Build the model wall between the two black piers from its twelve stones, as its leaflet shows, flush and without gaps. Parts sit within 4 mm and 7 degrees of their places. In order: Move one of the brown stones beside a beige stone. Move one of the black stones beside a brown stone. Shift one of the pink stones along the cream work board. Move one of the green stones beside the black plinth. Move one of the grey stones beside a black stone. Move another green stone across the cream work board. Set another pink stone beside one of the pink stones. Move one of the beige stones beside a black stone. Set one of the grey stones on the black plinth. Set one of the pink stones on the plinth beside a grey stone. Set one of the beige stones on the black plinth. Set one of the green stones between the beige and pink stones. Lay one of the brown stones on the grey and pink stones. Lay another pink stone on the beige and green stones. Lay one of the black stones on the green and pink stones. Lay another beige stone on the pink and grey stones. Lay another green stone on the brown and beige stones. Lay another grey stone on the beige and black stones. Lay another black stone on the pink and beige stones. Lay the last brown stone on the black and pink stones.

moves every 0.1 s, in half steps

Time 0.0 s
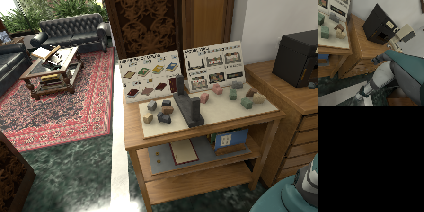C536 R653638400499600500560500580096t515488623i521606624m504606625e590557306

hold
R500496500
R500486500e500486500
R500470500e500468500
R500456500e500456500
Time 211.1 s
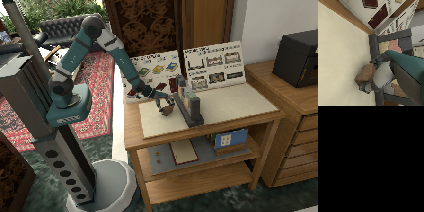C536 R493677473534587463574500567069t515507625i523597627m506586625e422549465

R493506503477474477500m500497500
R496504502484482481500i501504499
R499502502491492491500
R500502500497498498500
hold
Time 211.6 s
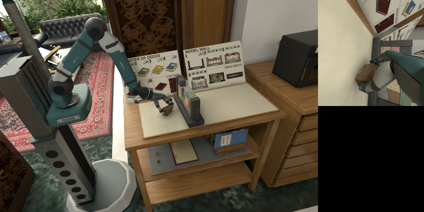C536 R493678473549576459564500577070t515507625i524600626m506585625e423552466

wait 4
R500498500t500502500m500498500
Rt500501500m500499500
R500494500t500499500i500501500m500501500
R500488500t500497500i500502500m500503500
R500470500504504501500t500495500m500505500
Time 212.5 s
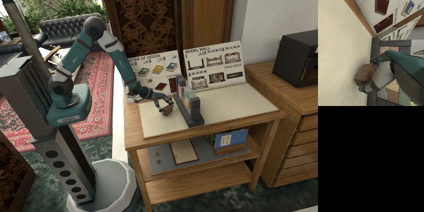C536 R493676473549577459564500577074t515505625i524601626m507588626e423551466

R500452500512510501500t500488500i500503499m500515499
R502452497525522503500i500504499m500515499
R503464495538534505500m500508500
R505470493551544507500i500499500m500501500
R505470493559550507500i500496501m500498500
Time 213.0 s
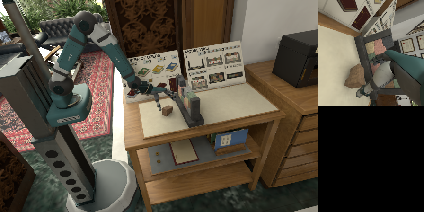C536 R494666473536589474583482553093t515494625i524602625m507601625e415544463

R504472491564556506500
R504474488567558506500
R501476488570558505500
R501476488571558504500
R499478487571558504500
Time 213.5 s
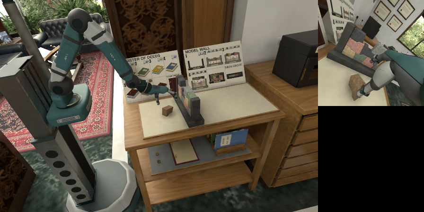C536 R494660472528595512596472496091t515494625i524600626m507600625e411540460

R498484486569556503500
R495502487566552503500
R495520489562548502500
R496532492555542502500
R497532493544534500500
